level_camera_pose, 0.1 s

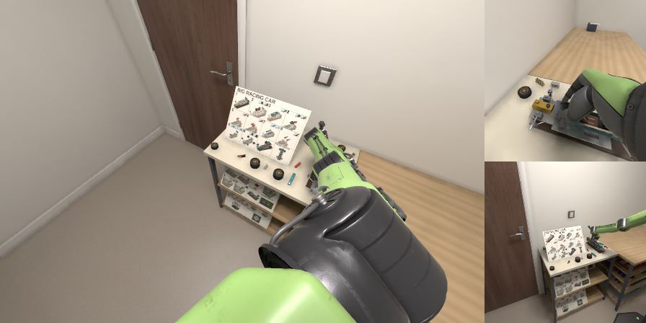R 444 692 581, 24 86 44, 85 3 -52, 8, tips 15 30 124, 16 63 126, 6 43 74, -10 40 66. Base. Head -38 52. Camera 779, 0 79 61, 100 0 0
R611673395524586544585503448008t500500500i500500500m500500500r500500500 B500500500 E500500

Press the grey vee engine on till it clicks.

R611673395524586544585503447006t500501500i500497499m500500499
